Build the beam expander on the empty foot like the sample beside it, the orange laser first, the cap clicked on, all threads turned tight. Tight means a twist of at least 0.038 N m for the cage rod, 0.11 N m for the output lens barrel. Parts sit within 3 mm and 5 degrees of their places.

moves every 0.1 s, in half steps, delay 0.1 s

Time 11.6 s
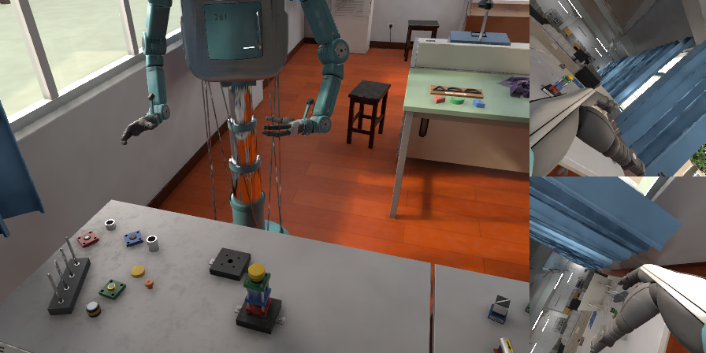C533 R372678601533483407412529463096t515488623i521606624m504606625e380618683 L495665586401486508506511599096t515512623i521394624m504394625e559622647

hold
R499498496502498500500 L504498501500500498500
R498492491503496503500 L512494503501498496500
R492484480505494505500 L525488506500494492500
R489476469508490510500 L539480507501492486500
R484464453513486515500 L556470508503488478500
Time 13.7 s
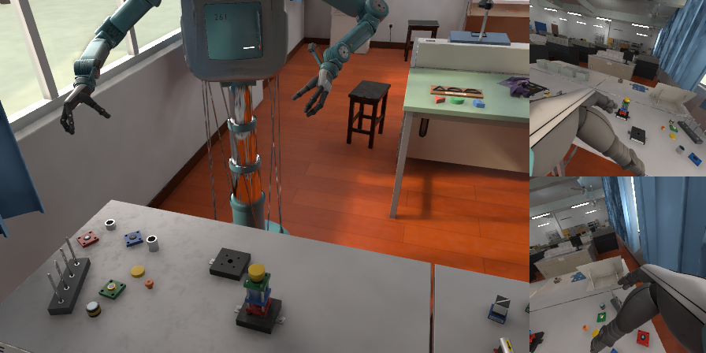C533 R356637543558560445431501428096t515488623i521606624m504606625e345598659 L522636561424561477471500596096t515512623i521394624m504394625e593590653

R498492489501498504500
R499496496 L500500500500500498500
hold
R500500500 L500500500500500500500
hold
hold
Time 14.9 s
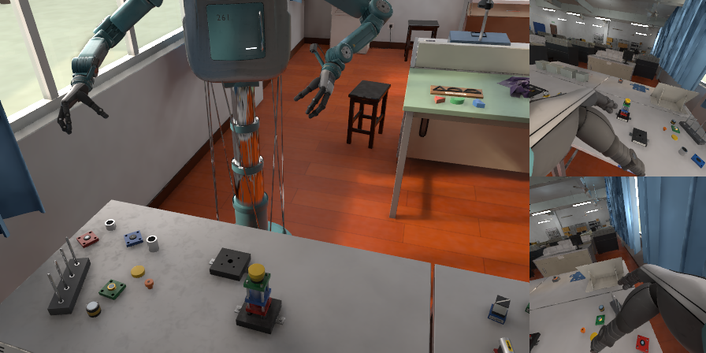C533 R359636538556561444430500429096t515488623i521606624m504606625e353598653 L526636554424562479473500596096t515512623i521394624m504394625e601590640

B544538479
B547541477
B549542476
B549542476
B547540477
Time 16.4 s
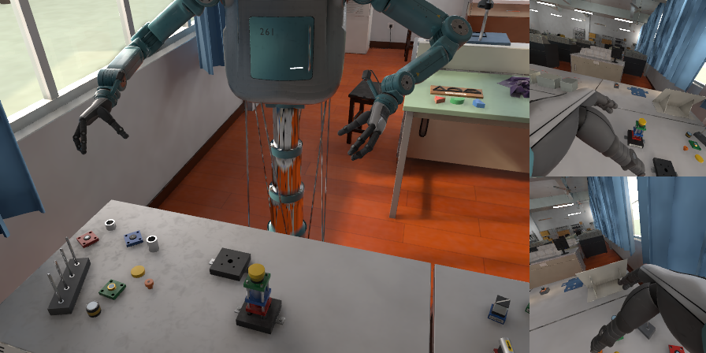C533 R381636507547561436419500441096t515488623i521606624m504606625e392598623 L548636496422562492489500599096t515512623i521394624m504394625e635590572

hold
hold
hold
hold
R500504500 L500504500
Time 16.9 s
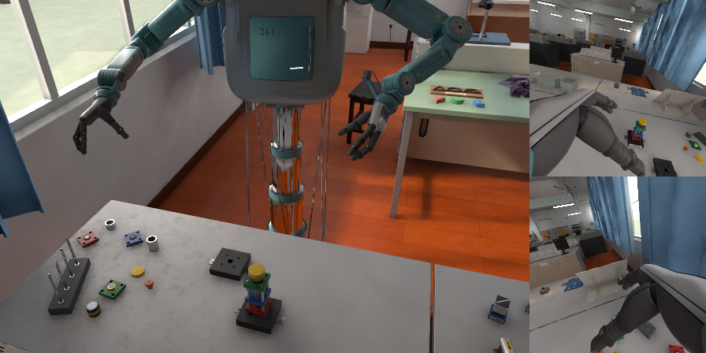C533 R381636507546561436419500441096t515488623i521606624m504606625e392598623 L548636495422562492489500599096t515512623i521394624m504394625e635590572

R500512498e504518501 L500512498e497518503
R500522500e506532499 L500522500e497530505
R500530500e506540501 L500530500e499538506
R500536500e504544501 L500536500e499544506
R500546500e506550499 L500546500e497552505
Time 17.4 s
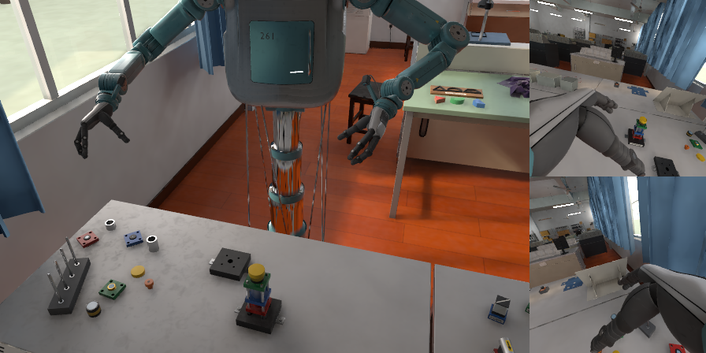C533 R381641507546561436419500441096t515488623i521606624m504606625e393606623 L549641495422562492489500599096t515512623i521394624m504394625e635598573

R500552500e506552499 L500552500e494556507
R500552500e506550499 L500552500e494554507
R500550500e504548499 L500548500e497550505
R500544500e504546499 L500544500e497548503
R500540500e502544500 L500540500e500544502
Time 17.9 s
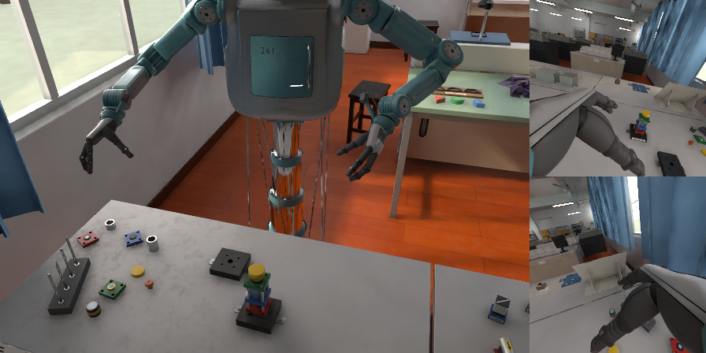C533 R381654507546561436419500441096t515488623i521606624m504606625e394619623 L549654495422562492489500599096t515512623i521394624m504394625e633612574

R500540500e502544500 L500540500e500544502
R500542500e504546501 L500542500e500546502
R500544500e504548499 L500544500e497548503
R500542500e502546500 L500542500e497546503
R500540500e502544500 L500540500e500544502
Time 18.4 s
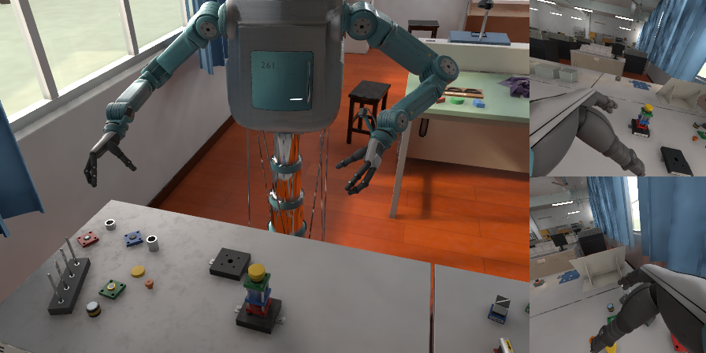C533 R381666507547561436419500441096t515488623i521606624m504606625e395631622 L549666495422562492489500599096t515512623i521394624m504394625e633624575

R500542500e502544500 L500542500e500546502
R500542500e502546500 L500542500e500546502
R500544500e502546498 L500544500e498548502
R500546500e502546498 L500546500e498548502
R500544500e502546498 L500544500e498546502
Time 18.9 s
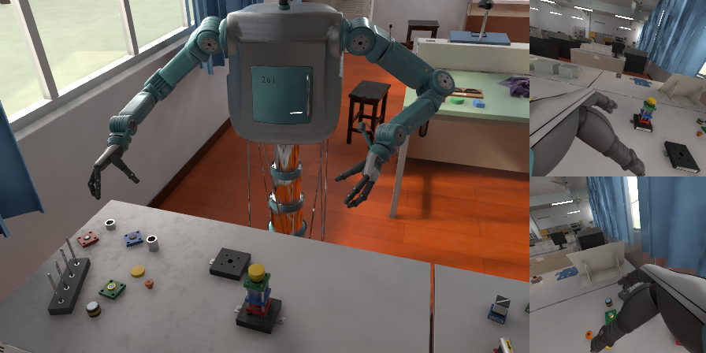C533 R381677507547561436419500441096t515488623i521606624m504606625e396643622 L549677495422562492489500599096t515512623i521394624m504394625e633636575

R500544500e502546498 L500542500e498546502
R500544500e502546498 L500542500e498546502
R500544500e502546498 L500544500e498546502
R500542500e502544500 L500544500e498546502
R500540500e502544500 L500542500e500544502
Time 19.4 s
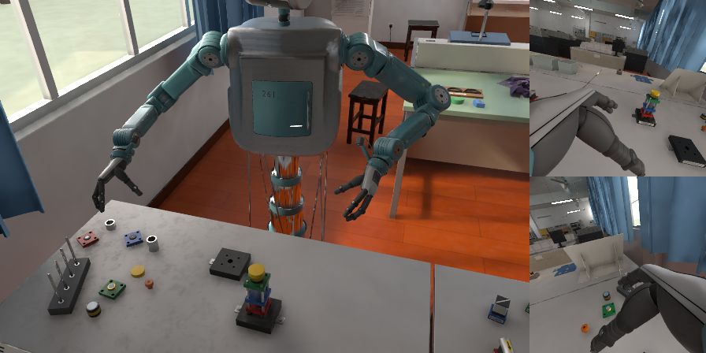C533 R381689507547561436419500441096t515488623i521606624m504606625e396655622 L549689495422562492489500599096t515512623i521394624m504394625e632648576

R500542500e502544498 L500542500e498546502
R500542500e502544498 L500542500e498546502
R500542500e502544498 L500542500e498546502
R500542500e504546499 L500542500e498546502
R500540500e504546499 L500542500e497546503
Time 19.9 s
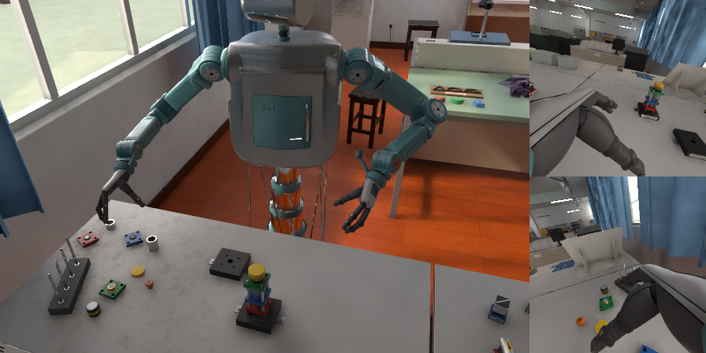C533 R381699507546561436419500441096t515488623i521606624m504606625e397664622 L549699495422562492489500599096t515512623i521394624m504394625e632658576

R500536500e504544499 L500536500e497546503
R500530500e502542500 L500528500e500542502
R500520500e502532500 L500520500e499532504
R500512500e504520499 L500512500e497520503
Le497508503
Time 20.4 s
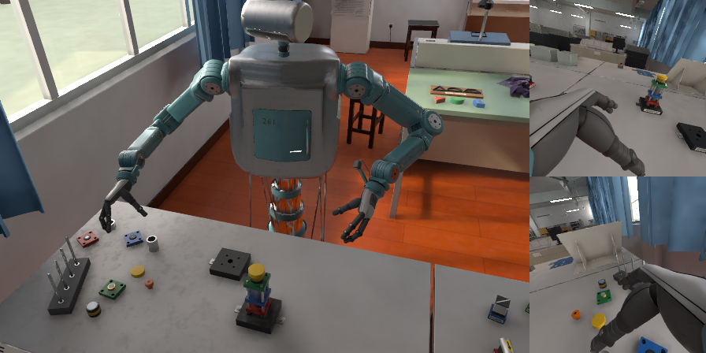C533 R381707507546561436419500441096t515488623i521606624m504606625e398676622 L549707495422562492489500599096t515512623i521394624m504394625e631670578

hold
hold
R500502500
Ri499500500m500496500
Ri497500500m500476497
Ri496500500m501449480
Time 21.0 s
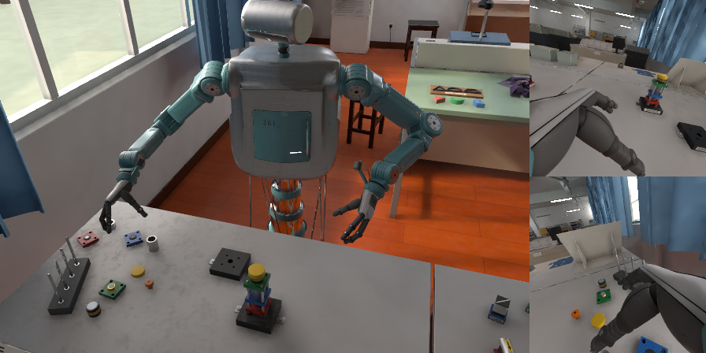C533 R381708507547561436419500441096t515488623i520606624m504600625e398676622 L549708495422562492489500599096t515512623i521394624m504394625e631670578

Ri495500500m502444456
R500500500m502463456
Rm501485471
hold
Rm500499494
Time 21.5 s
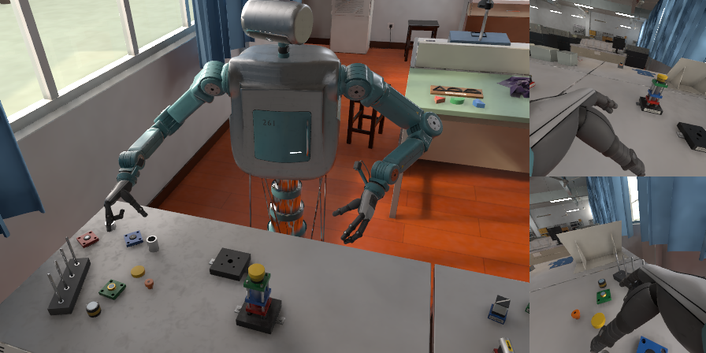C533 R381708507547561436419500441072t515488623i515605624m506544579e398676622 L549708495422562492489500599096t515512623i521394624m504394625e631670578

hold
hold
hold
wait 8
R504504493t500505502i500490502
R508510483500498500500t500510502i500484502
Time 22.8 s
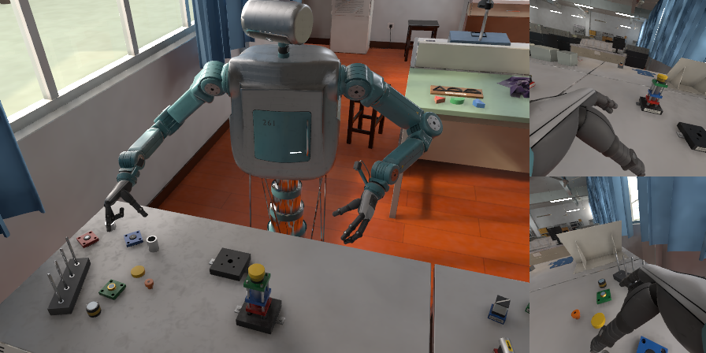C533 R381708507546561436419500441071t515488623i515604624m506544574e398677622 L549708495422562492489500599096t515512623i521394624m504394625e631670578

R513520468t500512501i500484501 L500500500
R519528453498496500500t500512500i500488500
R528538439498494498500i500489500
R533544427498494498500i500489500
R533546423498494500500t500503498i500495500
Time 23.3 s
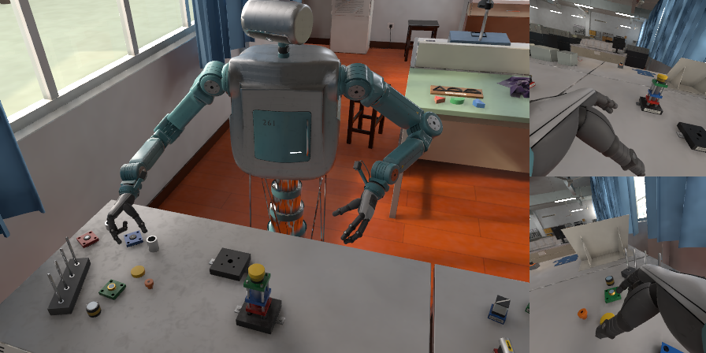C533 R387716493550560438422501438044t515504625i515581626m506544574e400682609 L549708495422562492489500599096t515512623i521394624m504394625e631670578

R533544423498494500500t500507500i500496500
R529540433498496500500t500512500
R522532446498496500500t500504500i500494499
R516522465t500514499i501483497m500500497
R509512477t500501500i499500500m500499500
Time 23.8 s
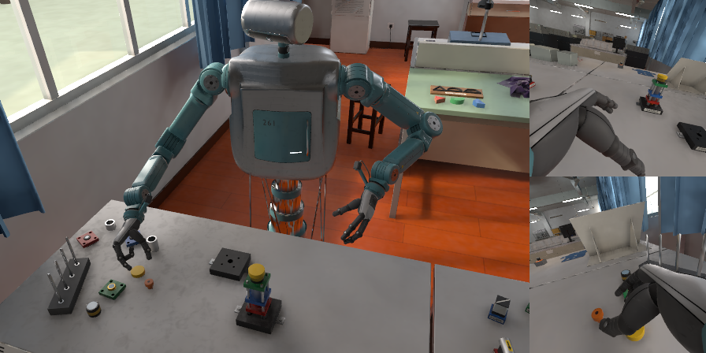C533 R394725477553559439425500434030t515513624i516573625m506544574e404686592 L549708495422562492489500599096t515512623i521394624m504394625e631670578

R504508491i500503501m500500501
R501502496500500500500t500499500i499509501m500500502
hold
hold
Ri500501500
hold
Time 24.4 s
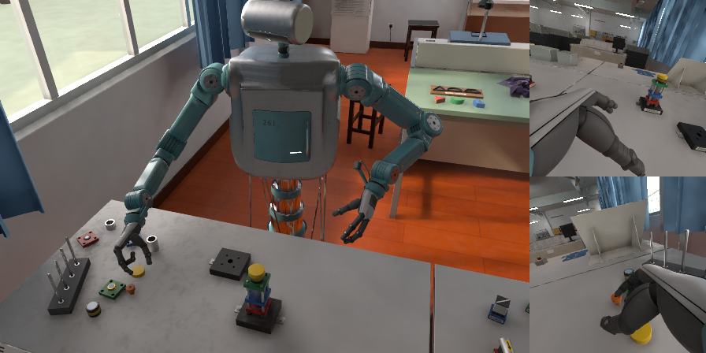C533 R395726476553559439425500434029t515516624i515577625m506544574e404686591 L549708495422562492489500599096t515512623i521394624m504394625e631670578

hold
R494500499
R487500495502500500500
R474500490
R462498485503500503500
R456498484503500505500
R458496485503500503500
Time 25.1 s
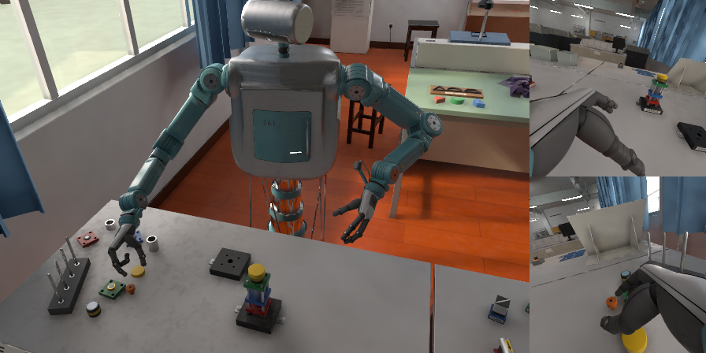C533 R389726474552561440425500434029t515516624i515577625m506544574e401683586 L549708495422562492489500599096t515512623i521394624m504394625e631670578

R468498489
R481500492502500502500
R491500496
hold
hold
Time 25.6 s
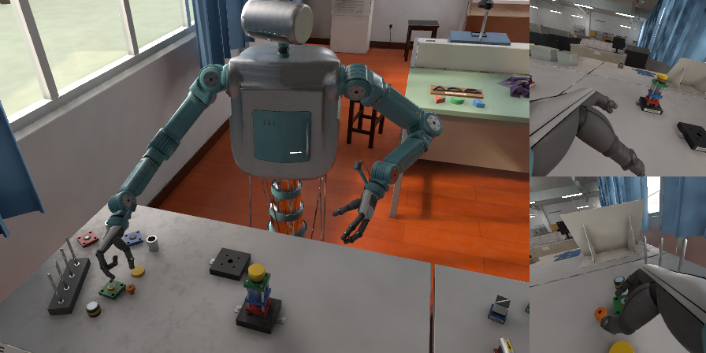C533 R383726471551562441425500434029t515516624i515577625m506544574e400681582 L549708495422562492489500599096t515512623i521394624m504394625e631670578

hold
hold
R503506495
R508514490
R516520483
R519526480
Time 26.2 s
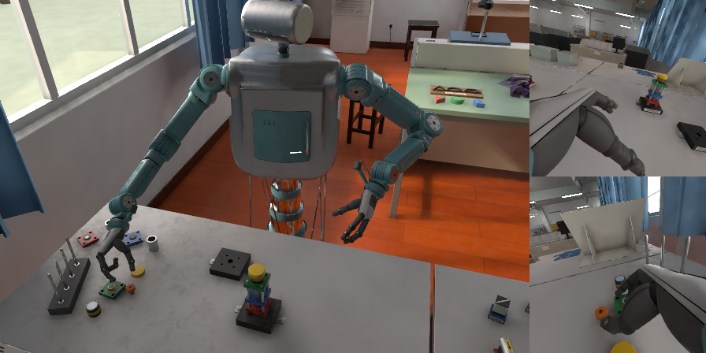C533 R384728469551562441425500434029t515516624i515577625m506544574e402682580 L549708495422562492489500599096t515512623i521394624m504394625e631670578

R517524481500500498500
R512518484
R511514488
R511514488
R510514490
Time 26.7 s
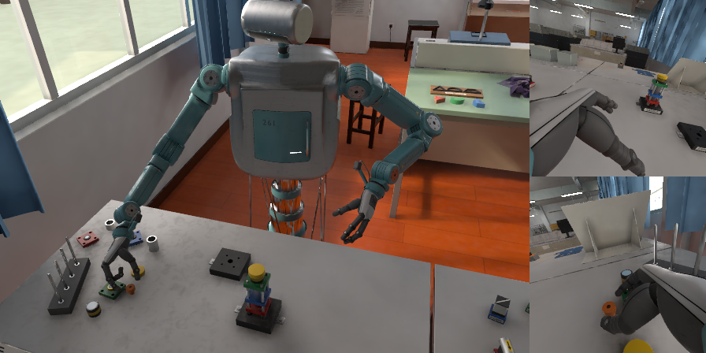C533 R388733465552562441425500434029t515516624i515577625m506544574e406683574 L549708495422562492489500599096t515512623i521394624m504394625e631670578

R506510491
R503506495
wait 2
Rt500503500i500498500
Rt500505500i500495500
hold
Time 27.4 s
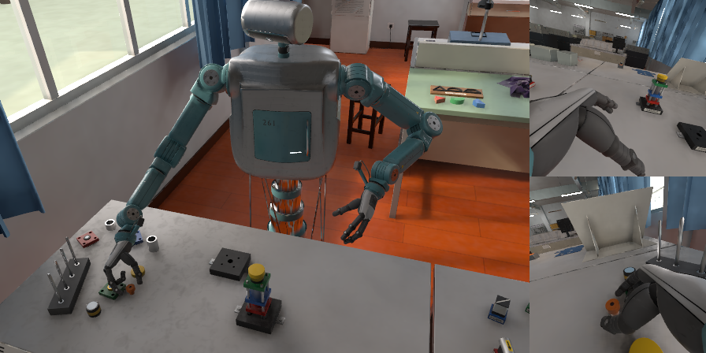C533 R389735464552562441425501434028t516518624i515576625m506544574e407683572 L549708495422562492489500599096t515512623i521394624m504394625e631670578

Rt500504500i500496500
Rt500504500i500496500
Ri500496500
Rt500504500i500496500
Rt500504500i500496500
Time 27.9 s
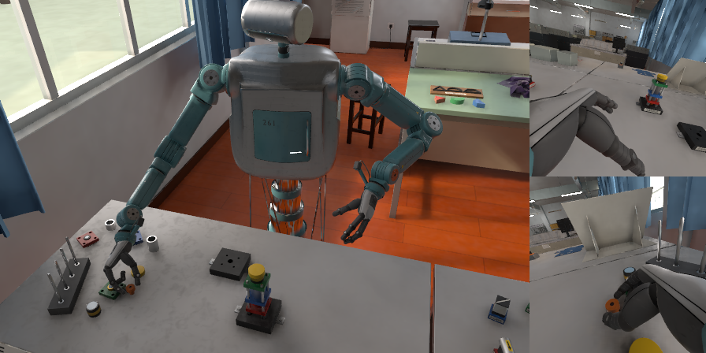C533 R389735464552562441425501434018t516524624i515569625m506544574e407683572 L549708495422562492489500599096t515512623i521394624m504394625e631670578

Ri500496500
Rt499504500i499495500
Rt500504500i500495500
Rt499504500i500495500
Rt500503499i501496499
Rt501510497i502490497m500500497
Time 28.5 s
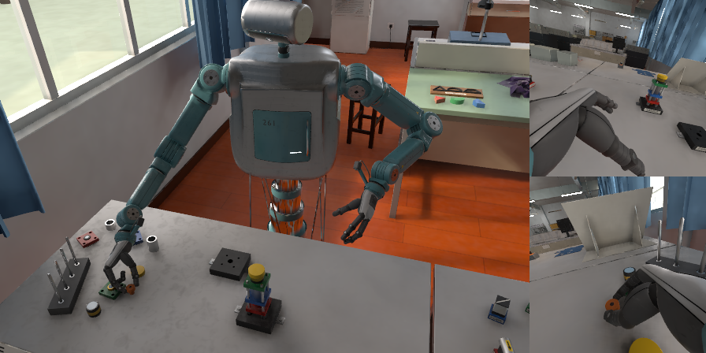C533 R389735464552562441425500434012t515528625i515565626m506544574e407683572 L549708495422562492489500599096t515512623i521394624m504394625e631670578

Rt502517495i503483494
Rt501518494i502483494m500500497
R500498500t501519494i502482494m500500497
R500490500i502483494m500500497
R500478500t502518495m500500497
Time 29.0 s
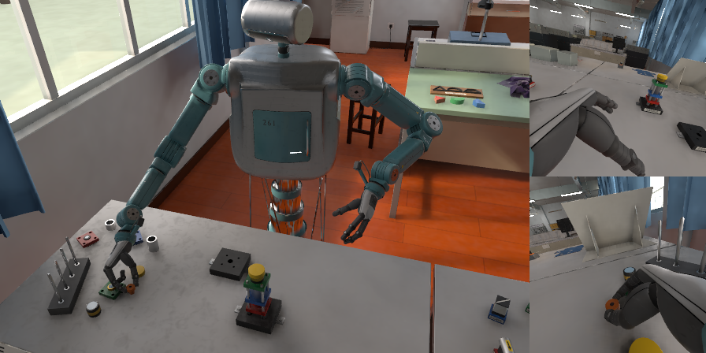C533 R389735464552562441425501434010t515529624i515563625m506544571e407683572 L549708495422562492489500599096t515512623i521394624m504394625e631670578

R500466500m500500497
R500458500
R500460500m500500497
R500470500
R500486500m500500497
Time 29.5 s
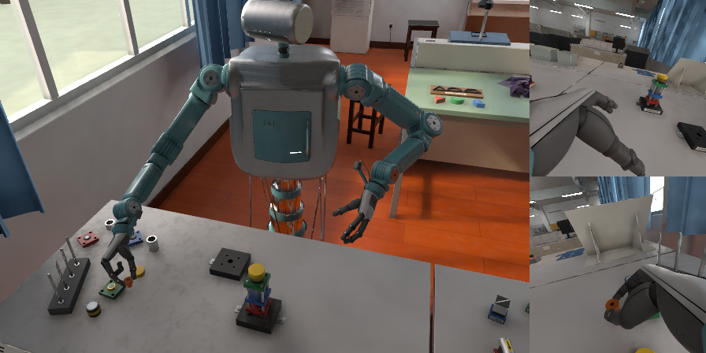C533 R389726464552562441425500434010t515529624i515563625m506544566e403681576 L549708495422562492489500599096t515512623i521394624m504394625e631670578

R500494500
hold
Rm500501498
hold
hold
R508500502
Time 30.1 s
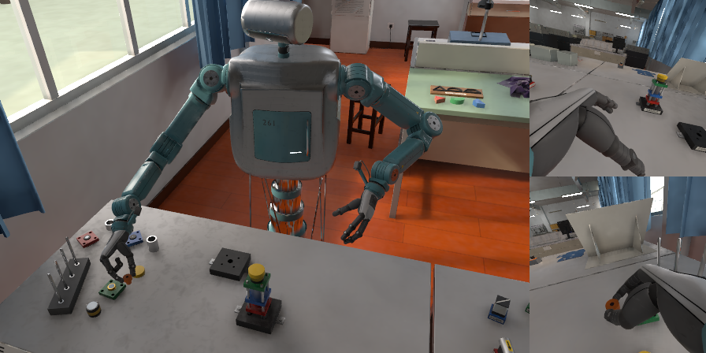C533 R389724464552562441425501434010t515529624i515563625m506545563e403681577 L549708495422562492489500599096t515512623i521394624m504394625e631670578

R517498506
R534498512
R551500518
R573500522
R586496527
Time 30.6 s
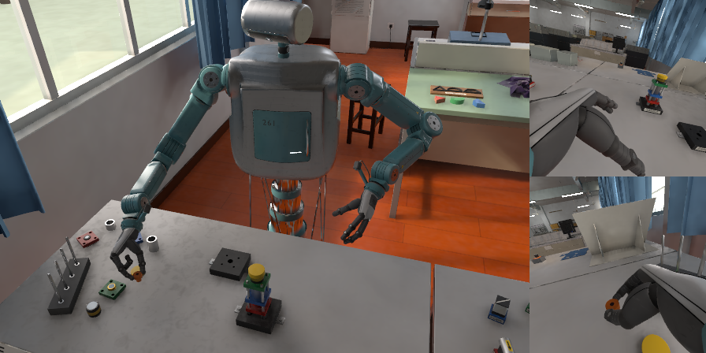C533 R400724468552562441425501434010t515529624i515563625m506545563e407687583 L549708495422562492489500599096t515512623i521394624m504394625e631670578

R595496532
R601496535
R603498535
R603498535
R601498535
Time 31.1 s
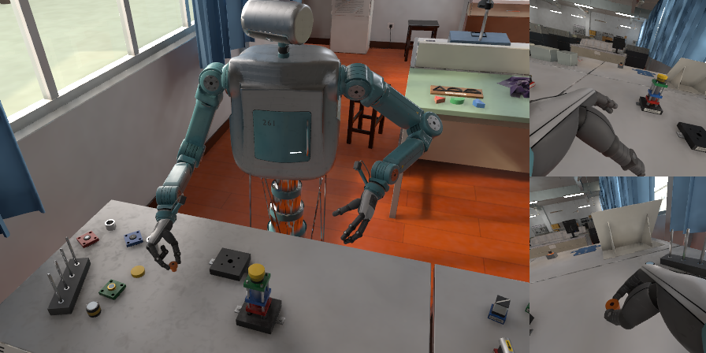C533 R426723477552562441424500434010t515529624i515563625m506545563e426698594 L549708495422562492489500599096t515512623i521394624m504394625e631670578

R601496533e570520534
R599496532e550512534
R595496532500498502500e530506531
R588498530e519502525
R578500526500500500500e516502520
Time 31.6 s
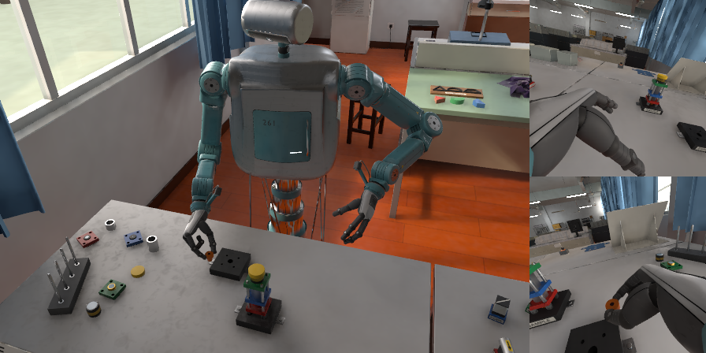C533 R451722486551563441425499434010t515529624i515563625m506545563e438701602 L549708495422562492489500599096t515512623i521394624m504394625e631670578

R561506520e509500514
R544510514e502500509
R525514508e495498505
R509516504e489498502
R502512500e486498499
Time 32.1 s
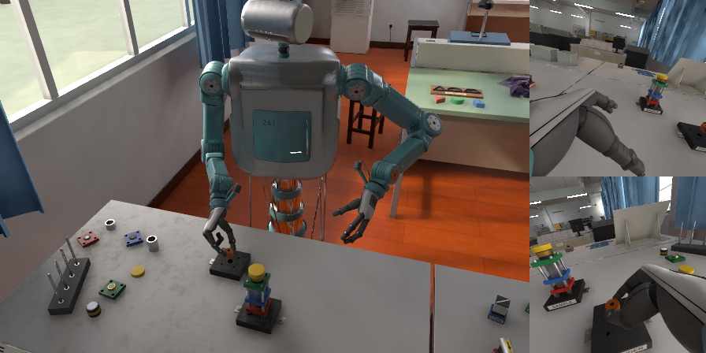C533 R462725489551562441424500435010t515529624i515563625m506545563e439701605 L549708495422562492489500599096t515512623i521394624m504394625e631670578

Re486498497
hold
Re484498497
hold
hold
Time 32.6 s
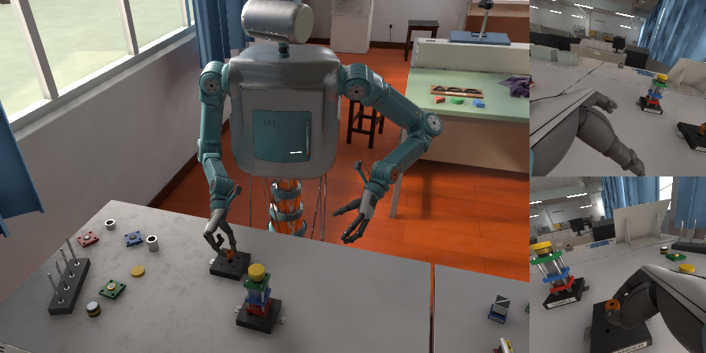C533 R462726489551562441425500434010t515529624i515563625m506545563e436701604 L549708495422562492489500599096t515512623i521394624m504394625e631670578

hold
R500504502
R500508502
R500510502
R500510502
R500512500500498500500
